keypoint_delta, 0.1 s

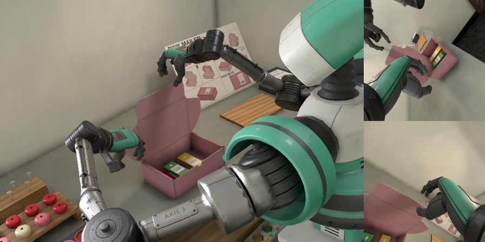R -81 488 1119, -30 91 29, -63 -42 66, 40, tips 15 19 124, 24 74 125, 6 74 125, -10 40 66, -21 39 59. L -208 641 912, -10 92 39, -78 17 -60, 36, tips 15 -21 124, 24 -72 125, 6 -73 125, -10 -40 66, -21 -39 59. Base. Camera 808, -5 50 86, 100 9 0

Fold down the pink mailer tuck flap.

R498506500498498503503502497t500502500i500498500m500497500r500500500l500499500 L500500500496501497503500503t500500500i500500500m500500500r500500500l500500500 B500500500
